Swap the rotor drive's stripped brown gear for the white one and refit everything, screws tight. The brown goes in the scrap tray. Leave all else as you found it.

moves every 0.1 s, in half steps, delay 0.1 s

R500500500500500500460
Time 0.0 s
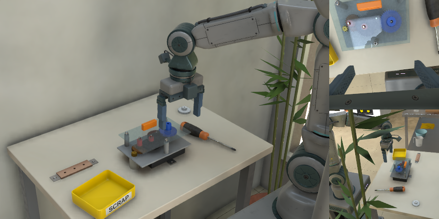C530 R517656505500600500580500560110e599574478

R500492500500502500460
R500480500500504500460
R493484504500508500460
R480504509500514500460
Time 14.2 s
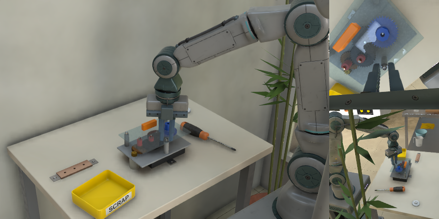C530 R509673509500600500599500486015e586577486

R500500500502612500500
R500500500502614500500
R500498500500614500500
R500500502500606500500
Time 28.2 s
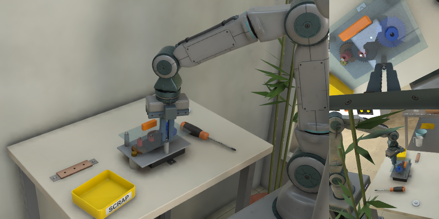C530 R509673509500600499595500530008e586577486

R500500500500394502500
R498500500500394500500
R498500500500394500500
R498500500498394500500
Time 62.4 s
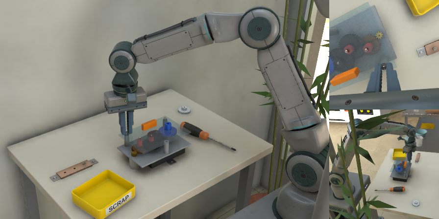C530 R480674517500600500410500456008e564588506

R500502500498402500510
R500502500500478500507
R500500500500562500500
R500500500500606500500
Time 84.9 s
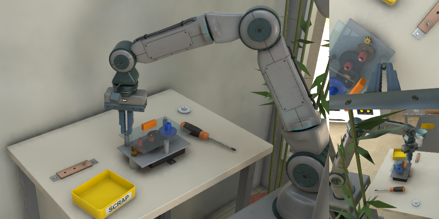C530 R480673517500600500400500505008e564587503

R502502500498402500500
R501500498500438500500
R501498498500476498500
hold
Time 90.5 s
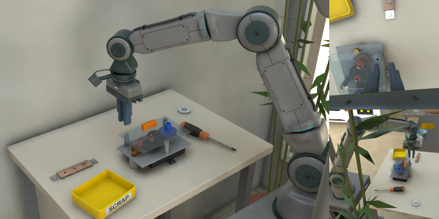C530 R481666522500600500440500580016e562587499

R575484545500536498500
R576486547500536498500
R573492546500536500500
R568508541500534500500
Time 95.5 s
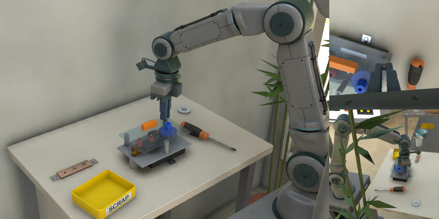C530 R508674539500600500535500594008e578580496

R502502500500386500500
R502502500500386500500
R502502501500388500500
R502502501500388500500
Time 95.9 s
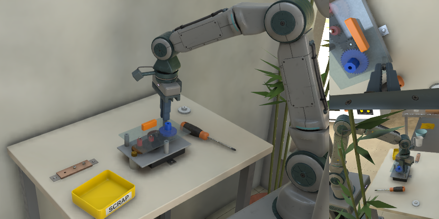C530 R508674539500600500454500589008e579580498

R502502501500388500500
R502502501500386500500
R502502501500386500500e501502504
R500502502500388500500
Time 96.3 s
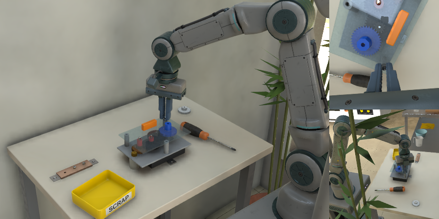C530 R508674539500600500404500526008e580580500

R500502502500388500500
R500502502500386500500
R500502502500402500510
R500502502500480500507
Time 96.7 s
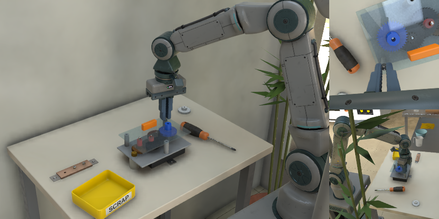C530 R508674539500600500416500446008e581580501

R500502500500564500500
R500500498500604500500
R500500500500612500500
R500498502502614500500
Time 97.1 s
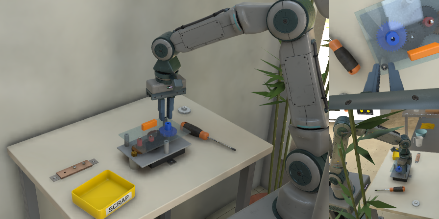C530 R508674539500600500405500468015e581580501

R500498500502614500500
R500500498500612500500
R500500500500612500500
R500500500500612500500
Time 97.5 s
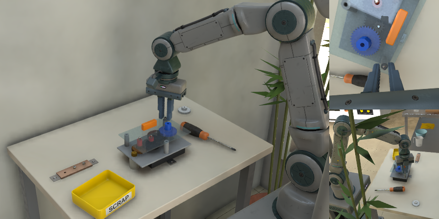C530 R508674539500600500412500548015e580580499

R500498500500614500500
R500500500500614500500
R500500500500612498500
R500500500500612498500
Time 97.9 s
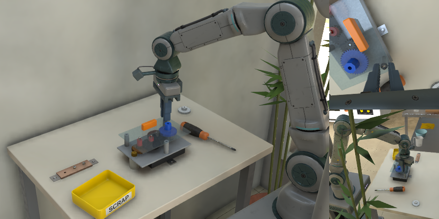C530 R508674539500600500477500597015e579580497

R500500500500612500500
R500500500500612500500
R500498500500612500500
R500500500500614500500
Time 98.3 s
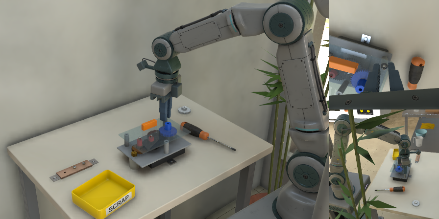C530 R508674539500600500556500583015e578580495

R500500500500614500500
R500500500500612498500
R500500500500612498500
R500500500500612500500
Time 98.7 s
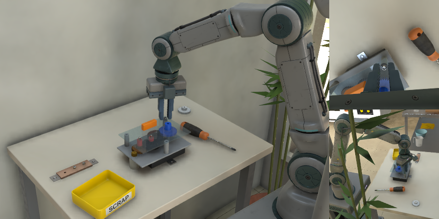C530 R508674539500600500599500514015e576580494

R500500500500614500500
R500500500500614500500
R500500500500612500500e490500486
R502500500500612500500
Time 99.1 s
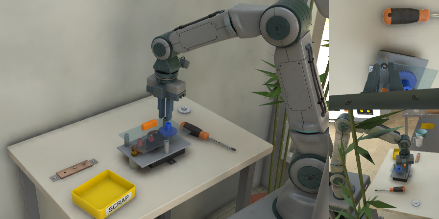C530 R508674539500600500577500436015e575580492

R500500500500612498500
R500500502500612498500
R500500500500606500500
R500500500500568500500
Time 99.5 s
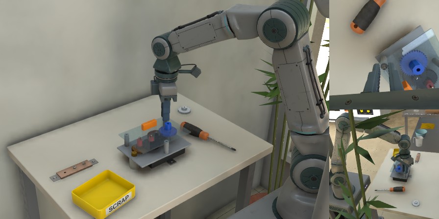C530 R508674539500600500505500400015e573580490

R500500500
hold
hold
R500498500500454500485
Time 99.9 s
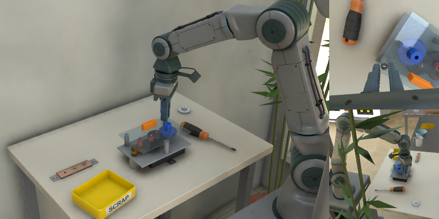C530 R508674539500600500475500403015e573580489

R500500500500408500500
R500500500500388502500
R500500500500388502500
R500500500500388502500
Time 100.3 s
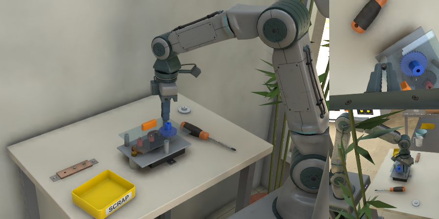C530 R508674539500600500528500404008e574580490

R500500500500386500500
R500500500500386500500
R500500500500388500500
R500500500500388502500
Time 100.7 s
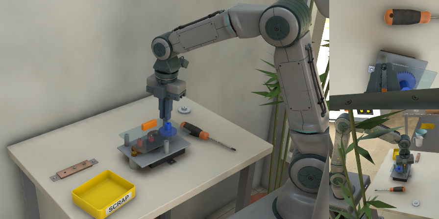C530 R508674539500600500590500456008e575580492

R500500500500386500500
R500500500500386500500
R500500500500388500500
R500500500500388500500
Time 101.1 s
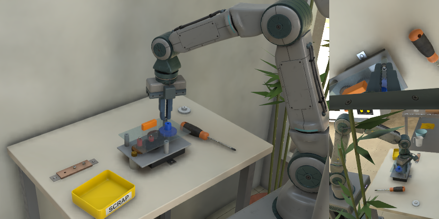C530 R508674539500600500593500537008e576580494

R500500500500388500500
R500500500498388500500
R500500500498386500500
R500500500500386500500
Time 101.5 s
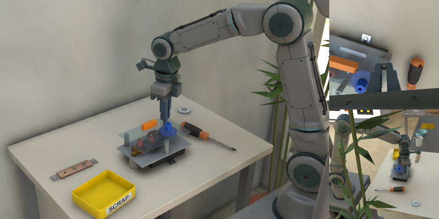C530 R508674539500600500536500593008e578580496

R500500500500388502500
R500500500500388502500
R500500500500388500500
R500500500500388500500
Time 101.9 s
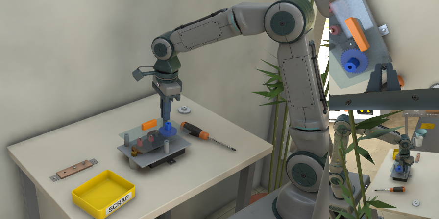C530 R508674539500600500455500589008e579580498

R500500500500386500500
R500500500500386500500
R500500500500388500500
R500500500498388500500
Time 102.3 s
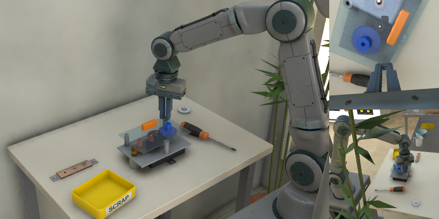C530 R508674539500600500403500526008e580580500

R500500500498388500500
R500500500498386500500
R500500500500402502510
R500500500500480502507
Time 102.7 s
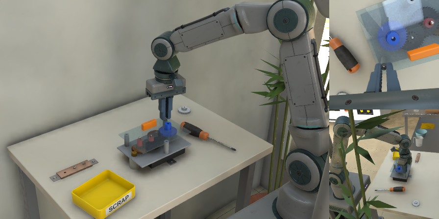C530 R508674539501600500416500446008e581580502

R500500500500564500500
R500500500500604500500
R500500500500612500500
R500500500500614500500
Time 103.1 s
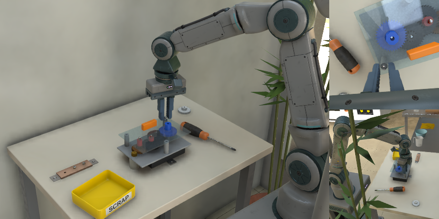C530 R508674539500600500405500468015e581580501

R500500500500614500500
R500498500500612500500
R502498500500612498500
R500500500500612498500
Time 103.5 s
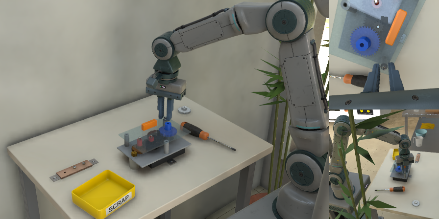C530 R508674539500600500412500548015e580580499

R500500500500612500500
R500500500500614500500
R500500500500614500500
R500500500500612498500
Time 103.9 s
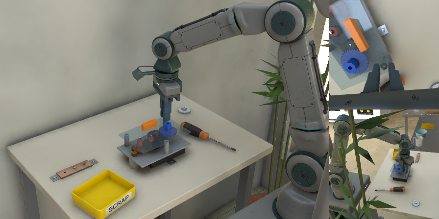C530 R508674539500600500477500597015e579580497

R500500500500612498500
R500500500500612500500
R500500500500612500500
R502500500500614500500
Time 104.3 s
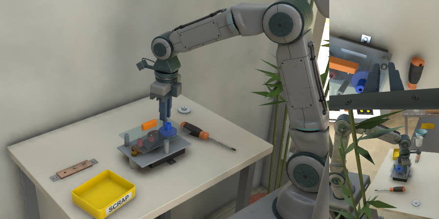C530 R508674539500600500556500583015e578580496

R500500500500614500500
R500500500500612498500e490500486
R500500500500612498500
R500500500500612500500
